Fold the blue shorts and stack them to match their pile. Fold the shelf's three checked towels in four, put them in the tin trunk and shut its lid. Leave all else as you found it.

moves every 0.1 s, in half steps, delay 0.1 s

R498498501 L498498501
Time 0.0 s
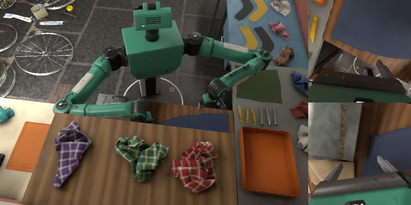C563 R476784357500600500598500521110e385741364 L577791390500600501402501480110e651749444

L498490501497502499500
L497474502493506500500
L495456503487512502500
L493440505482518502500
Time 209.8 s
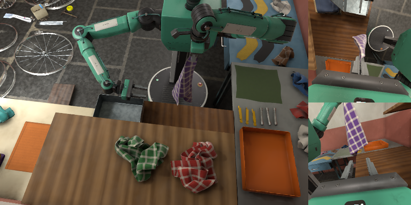C563 R485760398598510485484500401041e390738488 L537683392500600500515500599002e623659410

hold
hold
hold
hold
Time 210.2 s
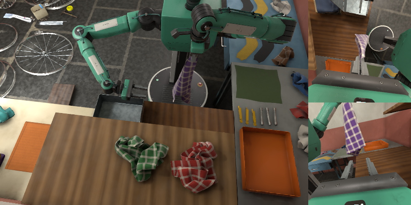C563 R485760398598510485484500401041e390738488 L537683392500600500515500599002e623659410

hold
hold
hold
hold
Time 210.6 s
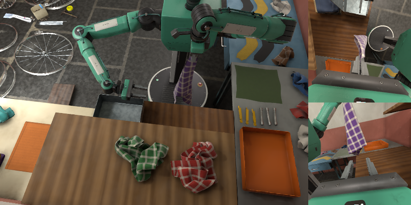C563 R485760398598510485484500401041e390738488 L537683392500600500515500599002e623659410

hold
hold
hold
hold
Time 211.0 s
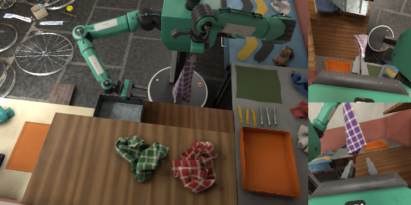C563 R485760398598510485484500401041e390738488 L537683392500600500515500599002e623659410

hold
hold
hold
hold
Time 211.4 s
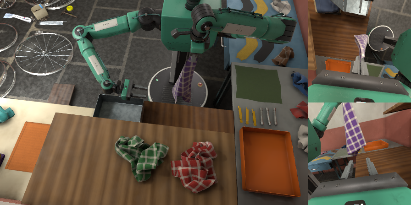C563 R485760398598510485484500401041e390738488 L537683392500600500515500599002e623659410

hold
hold
hold
hold
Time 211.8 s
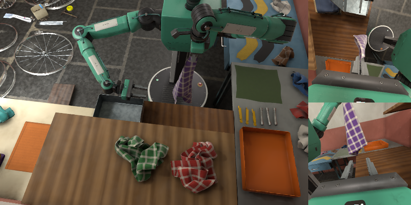C563 R485760398598510485484500401041e390738488 L537683392500600500515500599002e623659410

hold
hold
hold
hold
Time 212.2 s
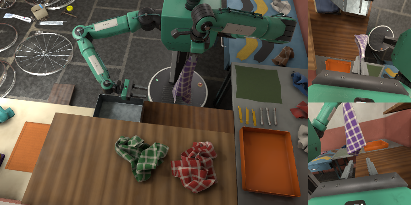C563 R485760398598510485484500401041e390738488 L537683392500600500515500599002e623659410

hold
hold
hold
hold
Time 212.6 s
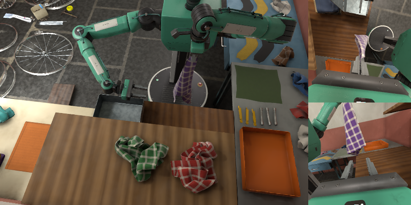C563 R485760398598510485484500401041e390738488 L537683392500600500515500599002e623659410

hold
hold
hold
hold
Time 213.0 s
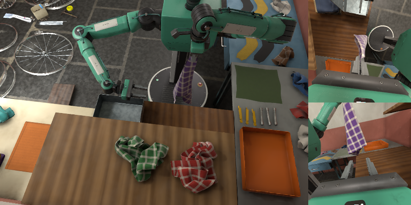C563 R485760398598510485484500401041e390738488 L537683392500600500515500599002e623659410

hold
hold
hold
hold
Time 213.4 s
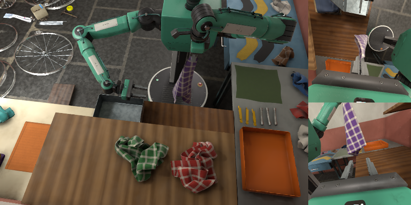C563 R485760398598510485484500401041e390738488 L537683392500600500515500599002e623659410

hold
hold
R504496502 L503498501500506500500e496498501
R508496502 L502498499500514500500e495496503
R514494503499500503500 L502498496500522500500
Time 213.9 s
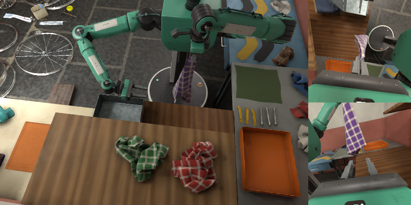C563 R485759398598510485484500401041e390738488 L537683391500600500517500599002e623659410

R516494502 L502500496498528501500
R517494500499500503500 L503500493498532501500e494500499
R517494500501500504497 L503498493500532500500e496490508
R517494503 L501496494500532500500
